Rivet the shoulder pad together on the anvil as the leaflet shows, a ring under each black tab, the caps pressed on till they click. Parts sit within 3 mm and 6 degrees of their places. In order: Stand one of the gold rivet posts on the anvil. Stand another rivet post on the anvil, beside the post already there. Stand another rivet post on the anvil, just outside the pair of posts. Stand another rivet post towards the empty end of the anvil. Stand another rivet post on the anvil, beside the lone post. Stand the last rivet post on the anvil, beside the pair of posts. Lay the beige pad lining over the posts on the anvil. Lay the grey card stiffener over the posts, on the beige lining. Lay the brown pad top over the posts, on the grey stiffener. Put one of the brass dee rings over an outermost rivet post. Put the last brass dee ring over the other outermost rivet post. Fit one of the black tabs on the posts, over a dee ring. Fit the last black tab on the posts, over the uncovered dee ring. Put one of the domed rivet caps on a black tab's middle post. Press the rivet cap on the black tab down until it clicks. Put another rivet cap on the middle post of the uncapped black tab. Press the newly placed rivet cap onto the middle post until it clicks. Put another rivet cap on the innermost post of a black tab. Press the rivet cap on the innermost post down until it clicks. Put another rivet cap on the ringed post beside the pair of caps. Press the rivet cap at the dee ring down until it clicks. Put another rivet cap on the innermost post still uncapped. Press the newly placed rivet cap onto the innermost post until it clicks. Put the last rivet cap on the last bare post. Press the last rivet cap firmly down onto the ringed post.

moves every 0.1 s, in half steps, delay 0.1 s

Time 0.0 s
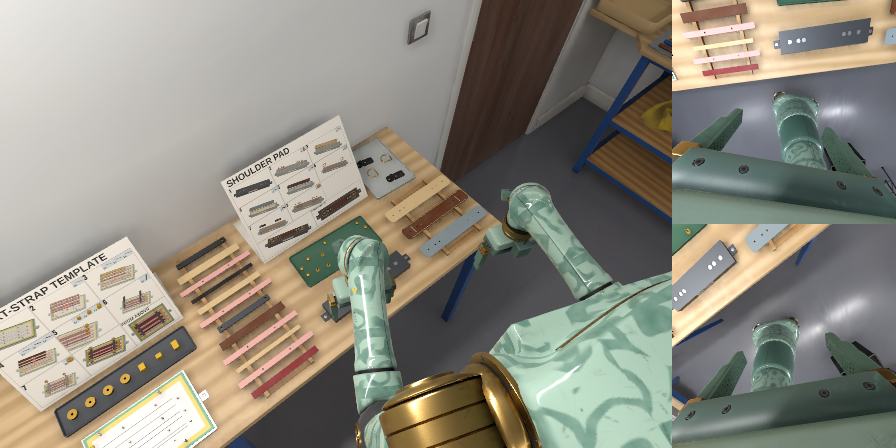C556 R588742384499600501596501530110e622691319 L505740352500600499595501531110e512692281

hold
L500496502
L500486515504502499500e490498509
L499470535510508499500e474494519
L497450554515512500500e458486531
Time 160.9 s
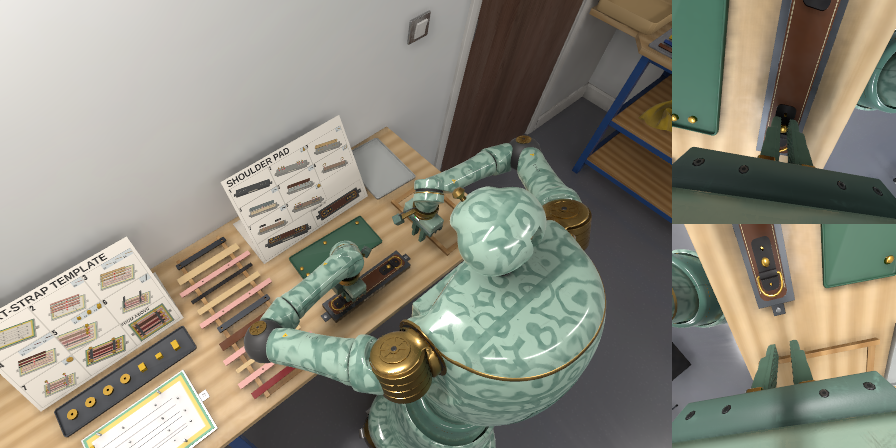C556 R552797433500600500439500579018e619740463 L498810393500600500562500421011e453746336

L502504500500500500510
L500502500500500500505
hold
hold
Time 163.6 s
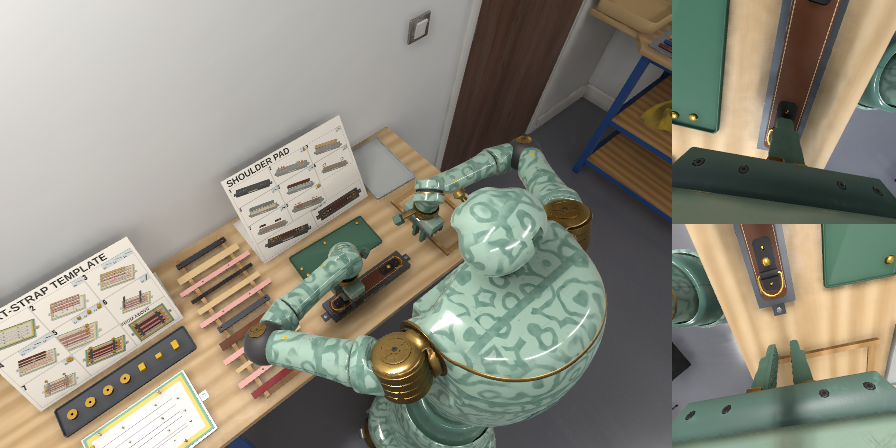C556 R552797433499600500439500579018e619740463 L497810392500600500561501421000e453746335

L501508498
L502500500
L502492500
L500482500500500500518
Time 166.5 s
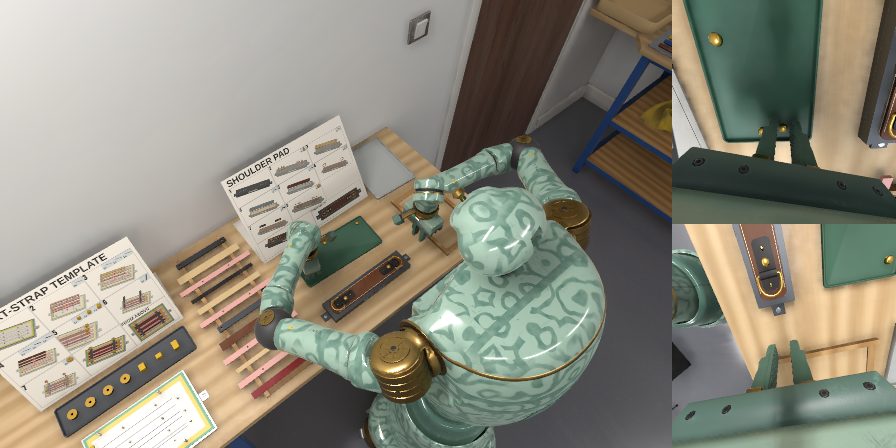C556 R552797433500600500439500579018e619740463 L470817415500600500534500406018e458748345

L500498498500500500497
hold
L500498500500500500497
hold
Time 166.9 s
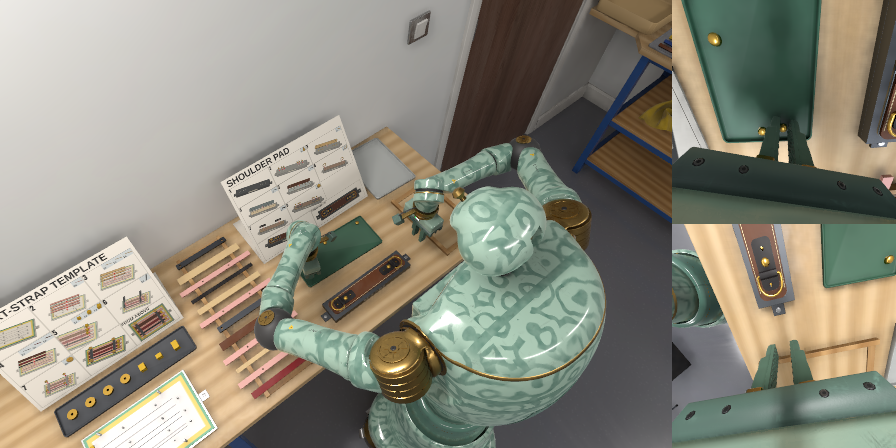C556 R552797433500600500439500579018e619740463 L469817415500600500533500406011e458748345

L502500500
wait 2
L500498500500500500496
L500498500500500500509
hold
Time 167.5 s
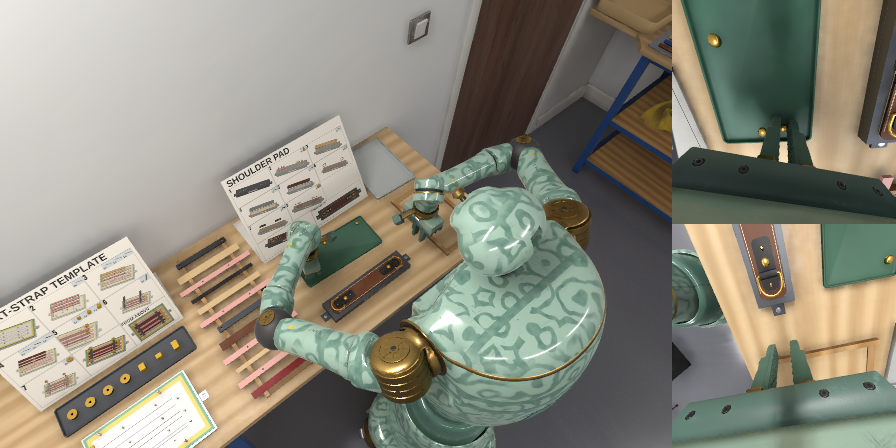C556 R552797433500600500439500579018e619740463 L470817415500600500533500406011e458748345

hold
L500490498500500500490
L500480498
L500466500
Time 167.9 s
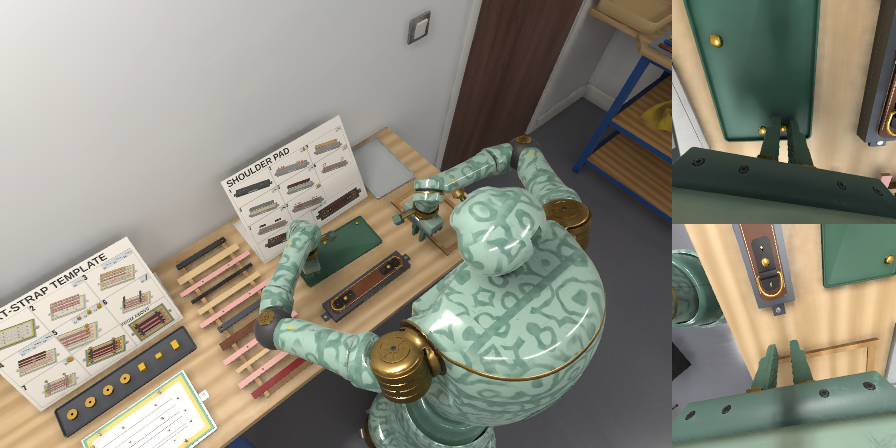C556 R552797433500600500439500579018e619740463 L469815414500600500533500406011e457747344

L503456497
L523450486500504500500
L546450472500510500500
L573466455500514500500
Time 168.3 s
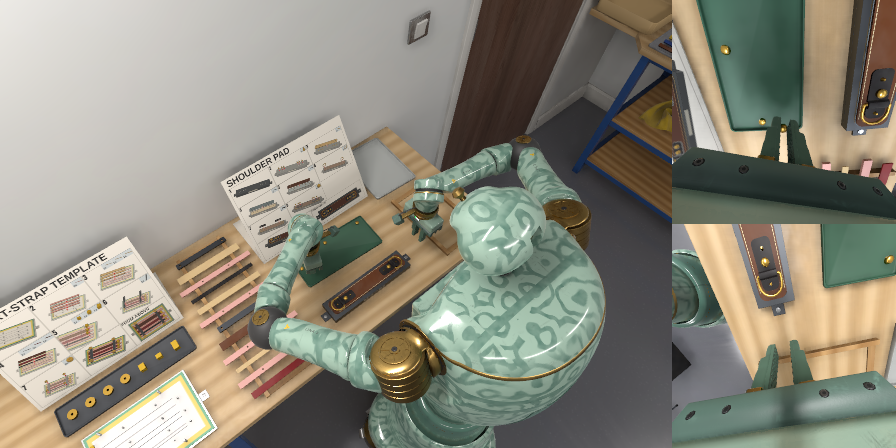C556 R552797433500600500439500579018e619740463 L474805412500600501530501405011e454742342

L591484444498516499500
L598496440498516499500
L593500445498514499500
L580506451498512499500
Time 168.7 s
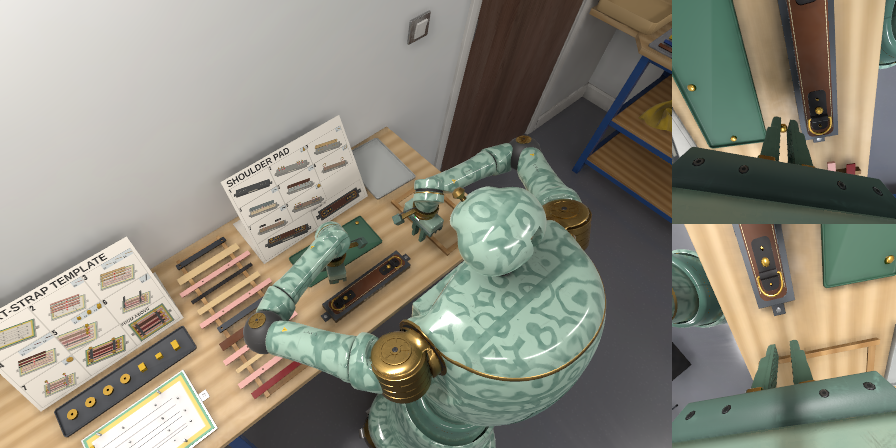C556 R552797433500600500439500579018e619740463 L491803402499600501520501402011e453742340

L564514461498510499500
L541522475500508498500e510526499
L520526489
L507518496500502500500
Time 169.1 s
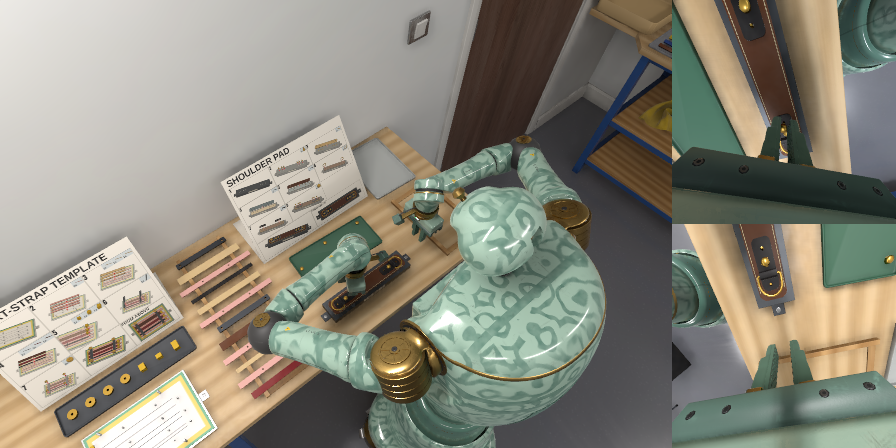C556 R552797433500600500439500579018e619740463 L503807395500600500514500401011e455747341

hold
hold
hold
L493506498
L489512497
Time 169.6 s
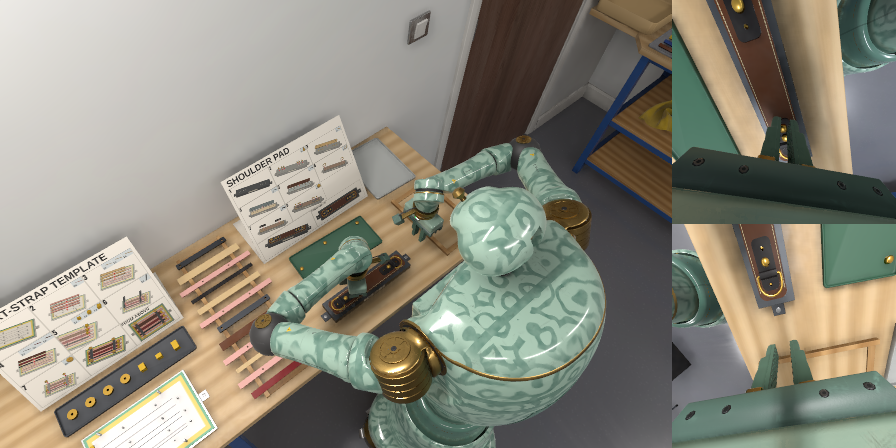C556 R552797433499600500439500579018e619740463 L503808395500600500513500401011e456747341

L491512498
L498508500
hold
L502502500500500500510
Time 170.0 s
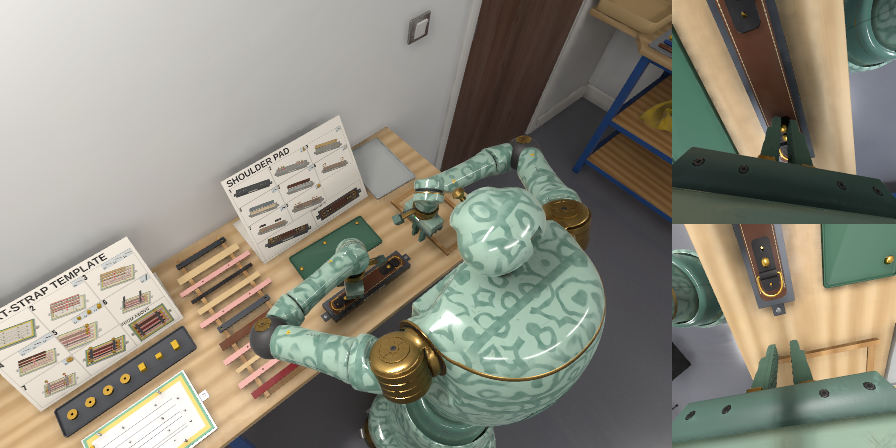C556 R552797433500600500439500579018e619740463 L502811395500600500513500401011e456748340

L502502500500500500505
hold
hold
hold
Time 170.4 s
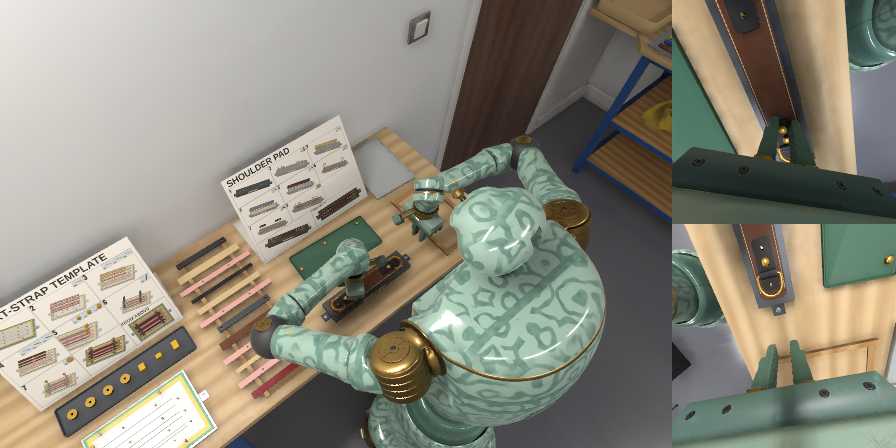C556 R552797433500600500439500579018e619740463 L502811395500600500513500401016e456749340

hold
L498492499
L498484499
L496486499
L493494498
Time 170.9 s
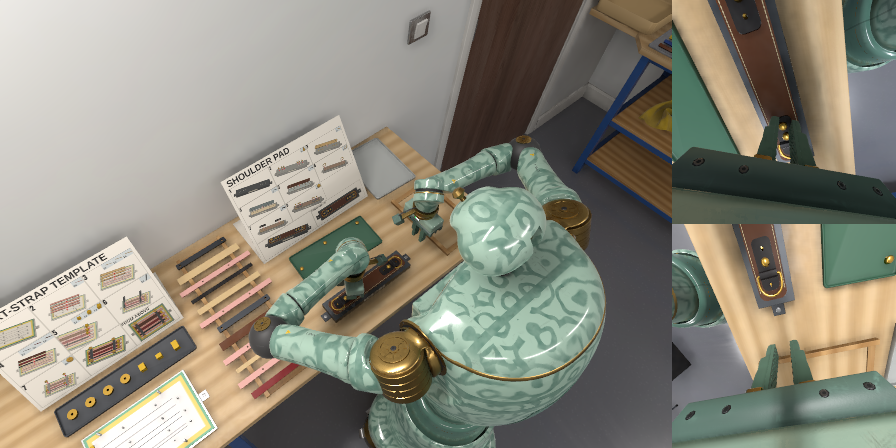C556 R552797433500600500439500579018e619740463 L501809395500600500513500401016e455748340

L493498498
hold
hold
L500500500500500500484
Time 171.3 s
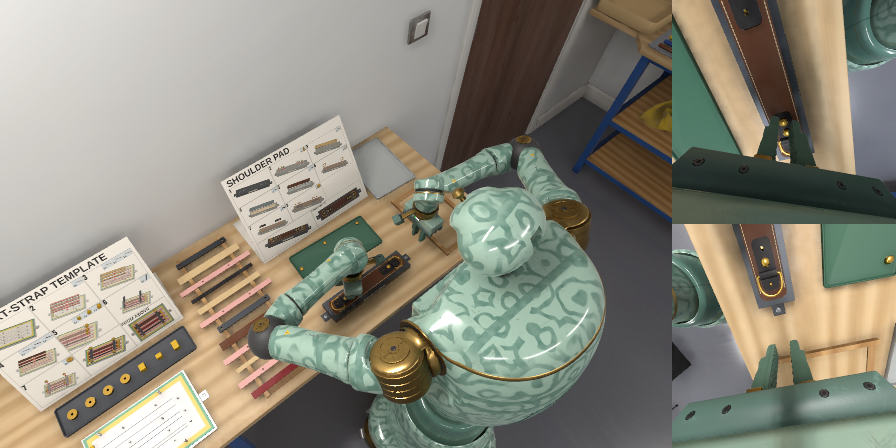C556 R552797433500600500439500579018e619740463 L500809395500600500513500401016e455747339

hold
hold
hold
L502500500
L502506500
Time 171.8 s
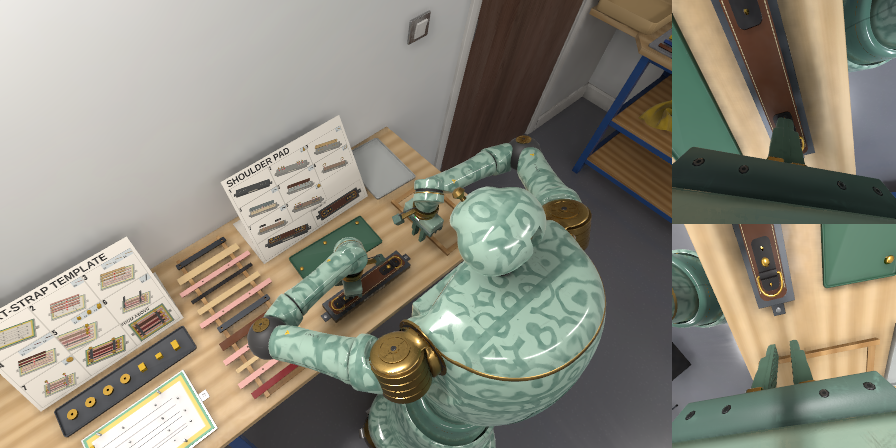C556 R552797433500600500439500579018e619740463 L500809395500600500513500401000e455747339

L500512500
L500514500
L500520498
hold
